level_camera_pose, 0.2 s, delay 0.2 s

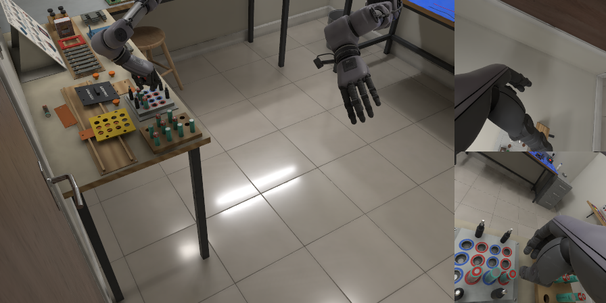R -314 858 1263, 0 100 2, 99 0 11, 21, tips 15 29 124, 22 65 125, 5 65 125, -11 40 66, -27 38 59. L 318 652 827, 39 78 -49, 33 39 86, 96, tips 15 12 123, 26 -105 124, 5 -106 125, -16 -106 122, -40 -102 103. Base. Camera 1778, -1 69 73, 100 2 0
R422714566500600502599500511021t500500500i500500500m500500500r500500500l500500500 L579663457539578451533539586096t500500500i500500500m500500500r500500500l500500500 B500500500

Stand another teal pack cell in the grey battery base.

R439715549500600501600500504021l500501500 L580663457
